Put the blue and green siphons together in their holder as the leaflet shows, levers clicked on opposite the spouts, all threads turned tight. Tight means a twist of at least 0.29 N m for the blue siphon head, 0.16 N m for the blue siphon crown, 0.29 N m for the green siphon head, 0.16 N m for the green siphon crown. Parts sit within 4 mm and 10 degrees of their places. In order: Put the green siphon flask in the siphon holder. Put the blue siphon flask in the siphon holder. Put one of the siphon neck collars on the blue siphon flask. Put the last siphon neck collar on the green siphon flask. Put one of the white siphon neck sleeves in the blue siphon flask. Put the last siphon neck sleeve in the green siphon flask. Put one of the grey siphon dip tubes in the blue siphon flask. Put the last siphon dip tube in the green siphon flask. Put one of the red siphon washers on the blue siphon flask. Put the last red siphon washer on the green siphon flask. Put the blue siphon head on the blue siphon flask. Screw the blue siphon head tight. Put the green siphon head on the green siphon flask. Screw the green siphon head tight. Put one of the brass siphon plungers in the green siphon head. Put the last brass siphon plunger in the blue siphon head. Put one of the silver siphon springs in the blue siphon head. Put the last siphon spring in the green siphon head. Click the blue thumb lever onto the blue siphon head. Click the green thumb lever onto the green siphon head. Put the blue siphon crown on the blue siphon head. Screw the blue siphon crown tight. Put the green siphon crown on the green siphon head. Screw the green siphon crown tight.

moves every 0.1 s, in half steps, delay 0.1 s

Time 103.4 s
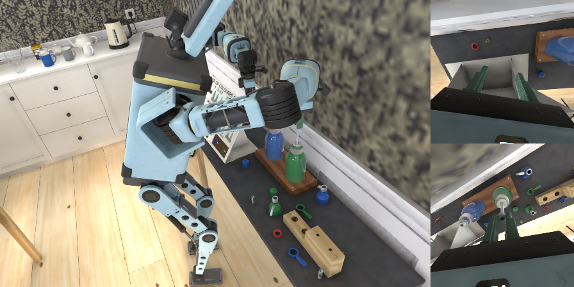C537 R555665484500600501515501401016e525597413 L517682570500600500509500400061e483619639

R500566500
R500558500
R500542500
R500526500
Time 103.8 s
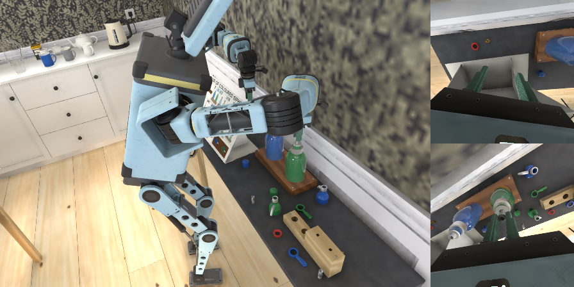C537 R555678484500600501515501401016e527604413 L517683570500600500509500400061e483619639

R500512500
hold
hold
hold
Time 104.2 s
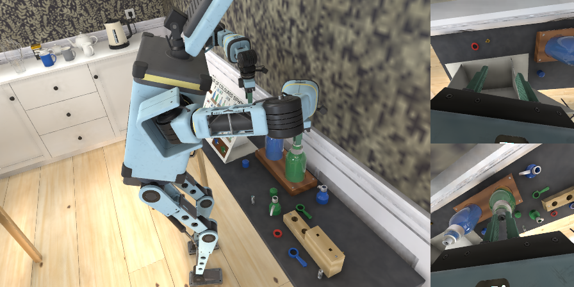C537 R555682484500600501515501401016e528605414 L517682570500600500509500400061e483619639

R500502502
hold
hold
R500502500500500500516
hold
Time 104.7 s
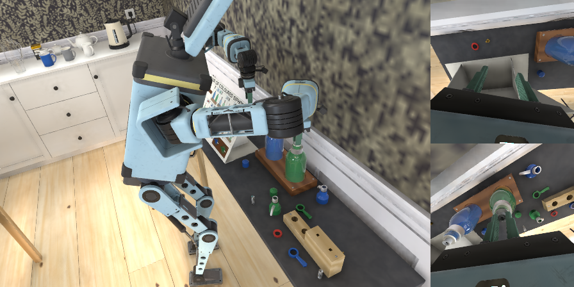C537 R555682484500600501515501401016e528606414 L517682570500600500509500400061e483619639

hold
hold
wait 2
Le500490500
Le502474496
